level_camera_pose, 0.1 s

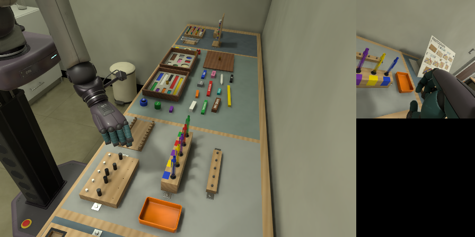R -130 497 464, 21 96 -19, 61 -28 -74, 9, tips 18 30 107, 18 64 108, 6 44 74, -10 40 66, -21 39 59. Base. Camera 649, 3 64 77, 100 -5 0
R468624366521596481561472426009t500500500i500500500m500500500r500500500l500500500 B500500500

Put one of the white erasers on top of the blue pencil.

R460626360514598485548480415004t500501498i501495497m500500498r500500498l500501499
